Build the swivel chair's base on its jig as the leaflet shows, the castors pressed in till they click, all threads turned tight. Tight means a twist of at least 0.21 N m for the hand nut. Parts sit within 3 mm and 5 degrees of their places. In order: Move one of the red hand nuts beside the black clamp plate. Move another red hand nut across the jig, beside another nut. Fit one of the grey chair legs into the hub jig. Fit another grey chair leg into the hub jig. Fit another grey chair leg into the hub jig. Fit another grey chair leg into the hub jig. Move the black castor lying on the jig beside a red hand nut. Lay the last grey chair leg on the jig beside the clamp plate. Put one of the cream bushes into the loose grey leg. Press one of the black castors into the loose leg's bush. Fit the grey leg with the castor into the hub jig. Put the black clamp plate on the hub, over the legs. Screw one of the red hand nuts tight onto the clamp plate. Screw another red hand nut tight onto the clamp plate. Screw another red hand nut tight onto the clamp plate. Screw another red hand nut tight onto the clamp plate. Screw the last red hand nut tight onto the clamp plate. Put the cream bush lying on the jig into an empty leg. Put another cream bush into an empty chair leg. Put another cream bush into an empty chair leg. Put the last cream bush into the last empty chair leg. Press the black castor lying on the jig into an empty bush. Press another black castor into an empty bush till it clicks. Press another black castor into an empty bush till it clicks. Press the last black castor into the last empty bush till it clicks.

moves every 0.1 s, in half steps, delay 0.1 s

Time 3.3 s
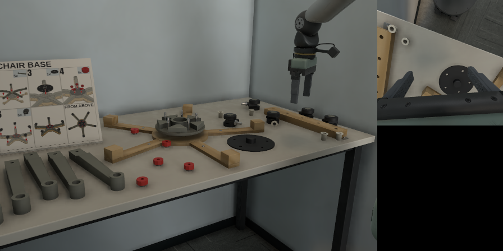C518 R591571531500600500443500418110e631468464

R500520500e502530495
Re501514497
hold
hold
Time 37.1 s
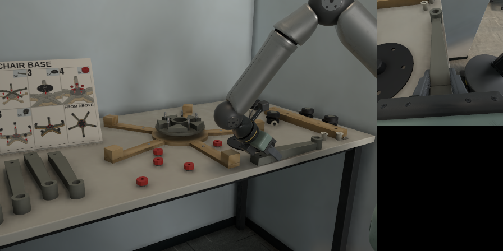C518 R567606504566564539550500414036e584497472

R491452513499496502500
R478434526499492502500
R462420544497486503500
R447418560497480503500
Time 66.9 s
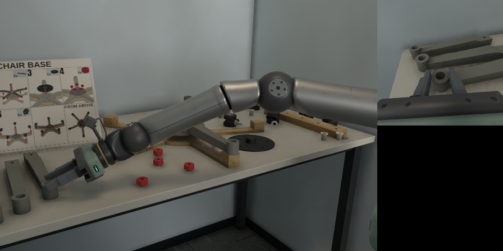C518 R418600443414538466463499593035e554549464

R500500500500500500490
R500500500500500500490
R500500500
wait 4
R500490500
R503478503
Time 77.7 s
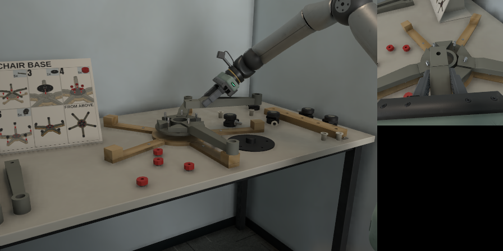C518 R517580557425564484479500598036e611500504

R520522523
R508518507
hold
R500504500
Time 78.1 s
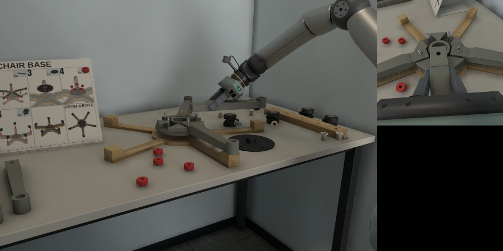C518 R519584560425564484479500598036e611502507

R502500501
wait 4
R498500499
R497502500501500498500
R497506500
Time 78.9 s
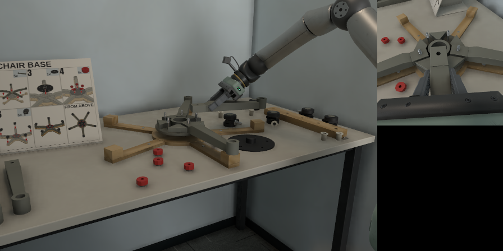C518 R519584560425564484479500598036e611502507

R500510500
R500512500
R500514500
R500516500
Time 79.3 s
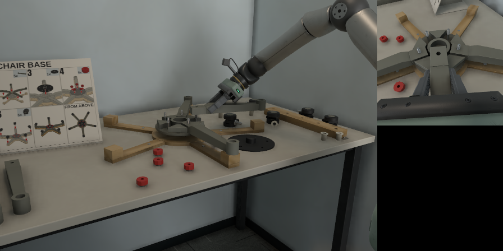C518 R519586560425564484479500598036e611503508

R500514500
R500510500
R502506501
R503504503
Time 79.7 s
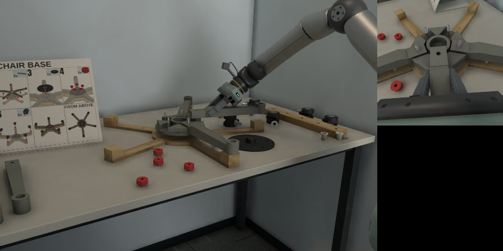C518 R519589560425564484479499598036e610504509

R502502501
R497502500
R497502497
R500500497
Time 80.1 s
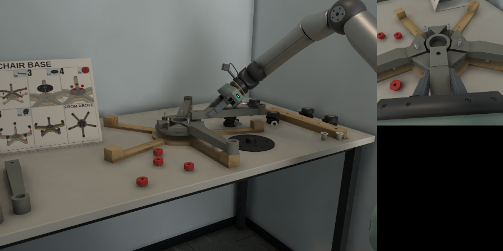C518 R519590560425564484479500598036e610505509

R503502497
R504502498500500497500
R504504501
R500506503
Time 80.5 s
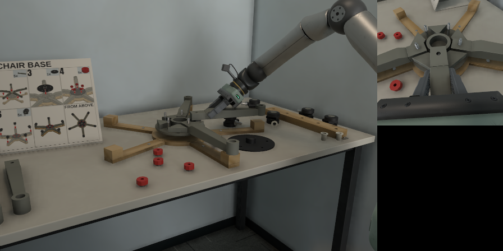C518 R519590560425565484479500598036e610505509

hold
R500500500
hold
hold
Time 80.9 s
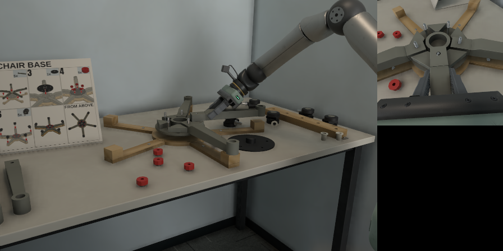C518 R519591560425565484479500598036e610505509

R500508500
R500516500
R500520500500500500500
R500518500
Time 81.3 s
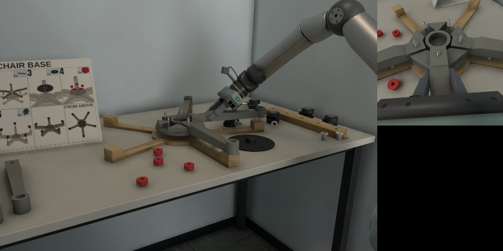C518 R519594560425565484479500598036e610507510

R502512501
R502504501
hold
hold
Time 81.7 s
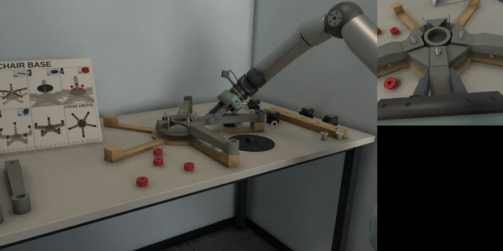C518 R519596560425564484479500598036e610508511

R500500500500500500520
hold
hold
hold
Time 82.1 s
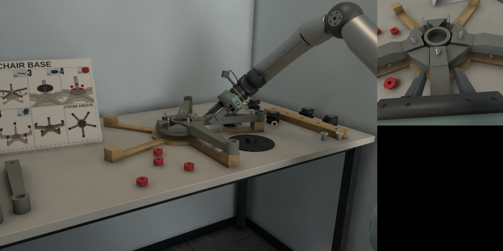C518 R519596560425564484479500598056e610508511

hold
hold
R500490500
R500476500
R498458499
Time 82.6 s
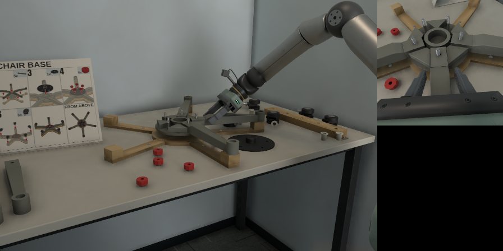C518 R519593560425564484479500598056e610506510

R495448493
R480450474500500503500
R463464451499500504500
R443480428499500504500
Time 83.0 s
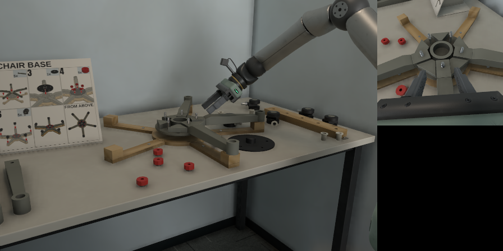C518 R516584557424563484479500598056e610502507

R431494412499502507504
R424502401498502509500
R424502401498502509500
R423500400501502508500
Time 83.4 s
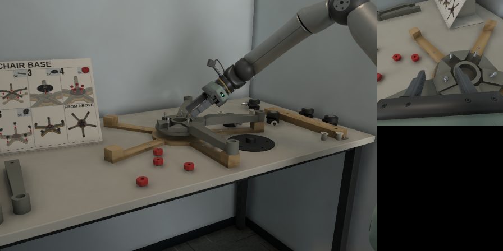C518 R498583534420558484480500598060e606498499

R423502400501502508500
R423502400498500509500
R423502403498500509500
R424500401498502509500
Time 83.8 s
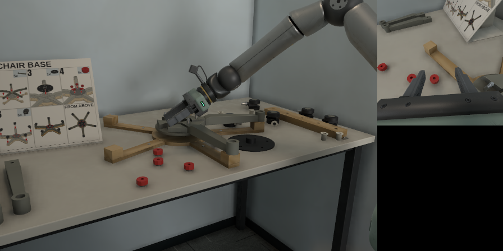C518 R481583512417553484481499598060e599500496

R423500400498502509500
R423500400498502509500
R424502401499502507500
R424502401501500508500
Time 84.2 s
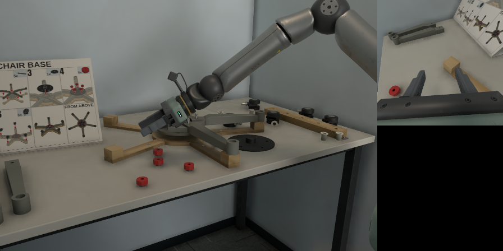C518 R464583489413548485482500598060e589505492

R422500402499500510500
R422500402498502509500
R422500402498502509500
R424498401499502510500
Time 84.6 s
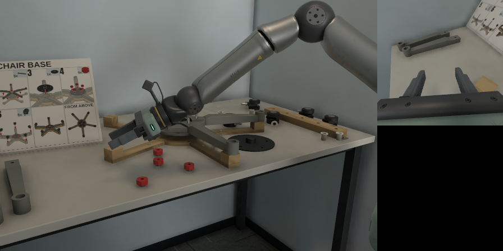C518 R446584467411542484483500598060e574510475

R423500403499502510500
R422498402499502510500
R422500404498504509500
R426500405498502509500
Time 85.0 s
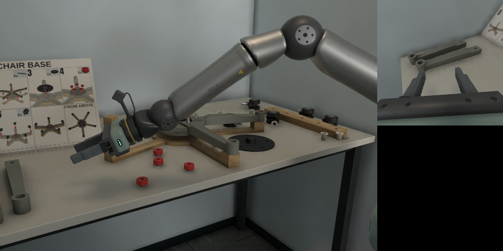C518 R431584448408536485484500599060e565516461

R432500414498502509500
R449498437499502507500
R468498458e484536454
R485498484e493518472
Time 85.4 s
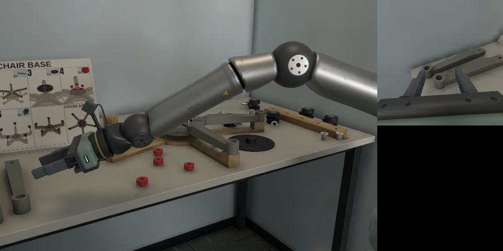C518 R418584430406532485485500599060e556531444

R495500493500500503500e498506490
Re500502497
hold
R499498502
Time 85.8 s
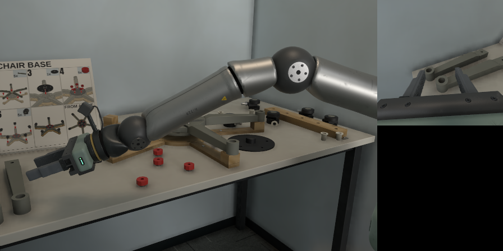C518 R417584429406531485484500599060e556532442

hold
R497504500
R481526497
R466548494
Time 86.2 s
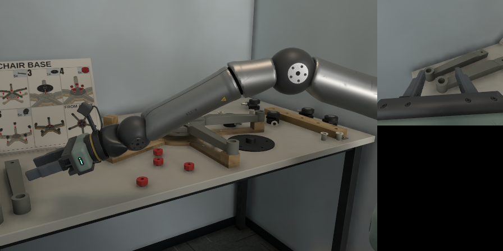C518 R415586429406531485484500599060e555536443

R461558495
R468550493
R477542499
R486532501
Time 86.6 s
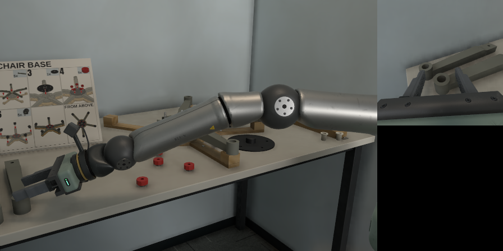C518 R409597427406531485485500599060e551553444

R493516502500502500500
hold
R500498500
R500500500500500500460
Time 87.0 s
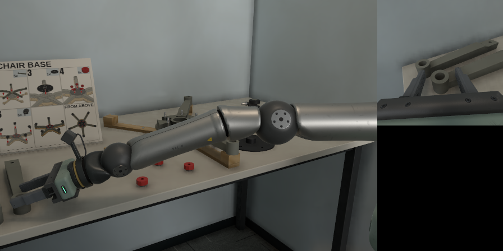C518 R407600428406531486485500599060e551562445

R500500500500500500460
R500500500500500500460
R500500500500500500490
R500500500500500500490
R500500500500500500490
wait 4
R500490500
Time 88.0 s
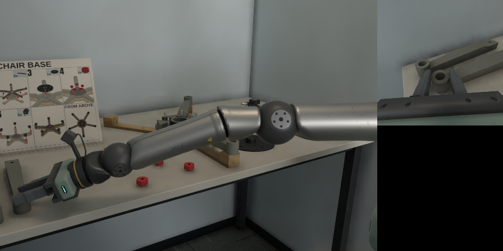C518 R407599428406531486485500599035e551562445

R500478500
R503458505498502499500
R505442512500504497500
R511430523501510493500
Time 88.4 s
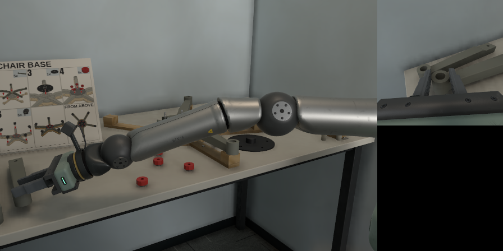C518 R408591429406532487487501599035e551553446

R515428534499514489500
R517424539499516489500
R518428540501518490500
R520432541501520490500
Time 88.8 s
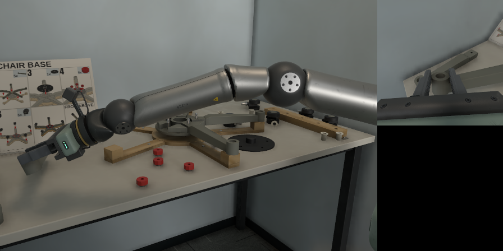C518 R412576437408540498499503600035e555536446

R524440548499522489500
R528460559501528487500
R533476569502534489500
R537490576504538490500
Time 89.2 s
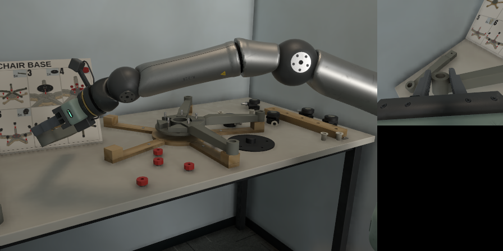C518 R418566450414548517521504598035e558526444

R542496585504542490500
R542502585505544494500
R544500587507544498500
R544500584509544502500
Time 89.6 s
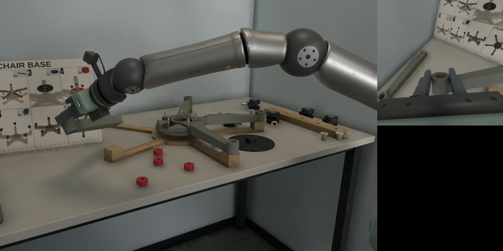C518 R428566469427552544552500586035e560522440

R544500584510544504500
R543508581513542506500
R542514580515540510500
R540522575516536512500e486532474
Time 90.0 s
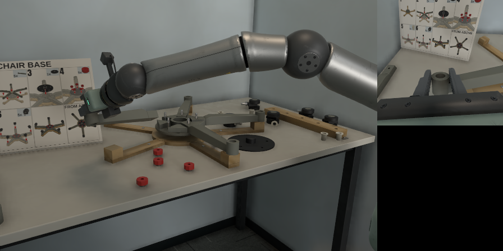C518 R437567488443544569577499564035e559524436

R537530567516532512500
R529536552515524510500
R519540536510516506500
R511532518506510502500
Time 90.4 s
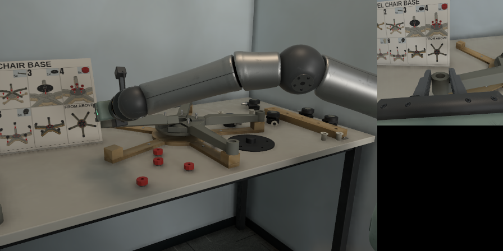C518 R444574500454532583587500549035e556532433

R505524507502504501500
R502514501
hold
hold
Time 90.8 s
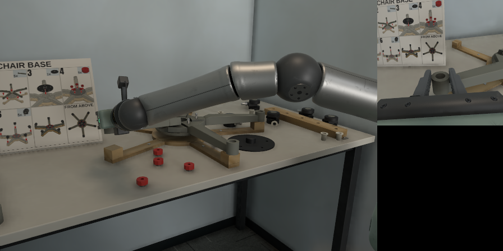C518 R444577500455531584588500547035e556534433

hold
R500492500
R500484500
R500472500
R500462500
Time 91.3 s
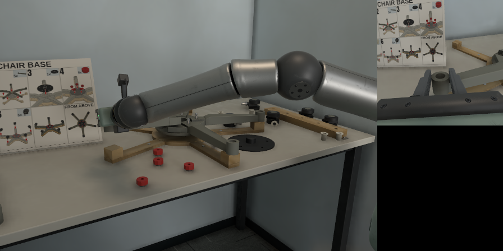C518 R444574500455532583588501547035e556532433

R500456500
R500454500
R500454500
R502460501
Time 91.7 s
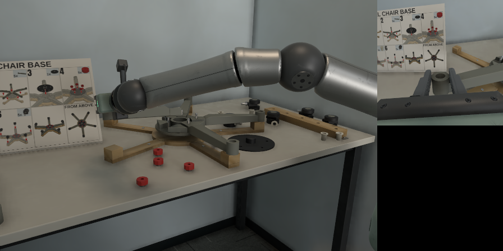C518 R444564500455532584588501547035e558528435

R500472500
R500480500504500498500
R500490500
hold
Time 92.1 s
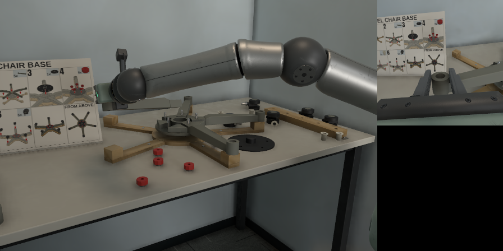C518 R444560501455531584588500547035e558527435

hold
hold
R501490498
R501482498
R500480500504498501500
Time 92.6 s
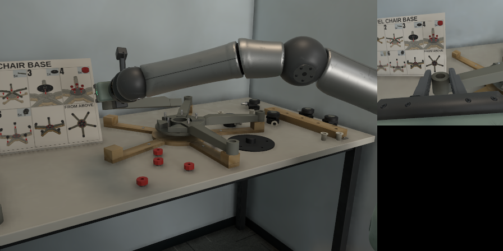C518 R444558500455531584588500547035e559526435

R500488500509496502500
R501510498517496505500e499512465
R501536498525494508500e492534448
R498556499529494510500e489556445
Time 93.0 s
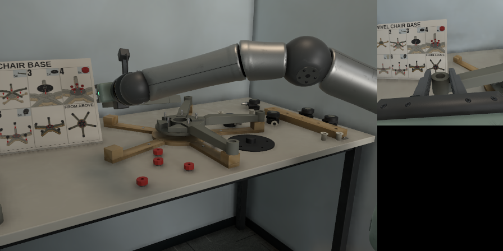C518 R444561500450519585586499551035e559528428

R501562498529494510500e486572450
R501560496523494507500e486570461
R501552498517496505500
R502536501509500502500
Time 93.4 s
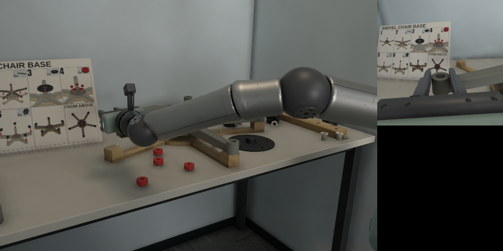C518 R444574500446502584584496554035e556542420

R502524501
R501508498503500500500
hold
R500500500500500500500
